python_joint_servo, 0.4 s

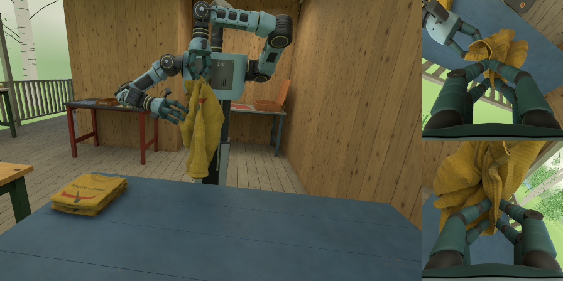R joints 17 53 -30 115 118 -45 -16, 445 -69 367, 20 95 -22, 77 -2 63, 6, tips 19 -9 131, 19 13 131, -19 10 131, -19 -13 131. L joints 121 13 -89 95 113 -94 23, 398 -29 516, 14 0 -99, -50 86 -7, 0, tips 18 1 130, 19 -9 132, -19 -7 132, -19 9 132. Torso joints 846. Base. Camera 1280 122 533, -95 -9 -29, -12 99 6
right.servo_j([0.295, 0.928, -0.516, 2.013, 2.059, -0.780, -0.275])
right.gripper.move(0.006)
right.move_thumb(0.019, -0.009, 0.131)
right.move_index(0.019, 0.013, 0.131)
right.move_middle(-0.019, 0.010, 0.131)
right.move_ring(-0.019, -0.013, 0.131)
left.servo_j([2.112, 0.221, -1.558, 1.649, 1.966, -1.640, 0.406])
left.gripper.move(0.000)
left.move_thumb(0.018, 0.001, 0.130)
left.move_index(0.019, -0.009, 0.132)
left.move_middle(-0.019, -0.007, 0.132)
left.move_ring(-0.019, 0.009, 0.132)
torso.move(0.846)
base.move(0.000, 0.000, 0.000)

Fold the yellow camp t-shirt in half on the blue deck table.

right.gripper.move(0.000)
right.move_thumb(0.019, -0.001, 0.131)
right.move_middle(-0.019, 0.001, 0.131)
left.servo_j([2.113, 0.221, -1.558, 1.650, 1.966, -1.640, 0.404])
left.move_thumb(0.019, -0.028, 0.108)
left.move_index(0.019, 0.036, 0.092)
left.move_middle(-0.019, 0.036, 0.092)
left.move_ring(-0.019, -0.037, 0.091)
